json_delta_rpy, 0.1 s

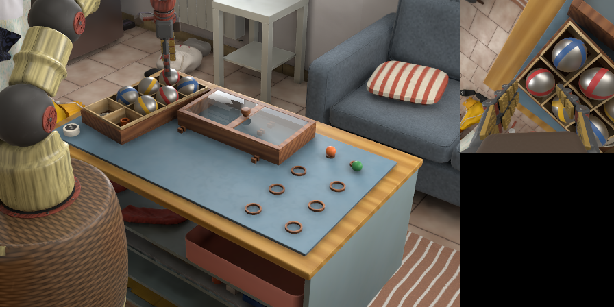R 818 298 117, 14 10 -98, -79 -59 -17, 75. Base. Camera -671 -1022 1045, 68 49 -54, 58 -81 0

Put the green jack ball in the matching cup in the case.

{"arm": {"position": {"x": -2.0, "y": -19.2, "z": 6.4}, "rotation": {"roll": -0.5, "pitch": -0.1, "yaw": 2.7}, "grip": 0.33}}
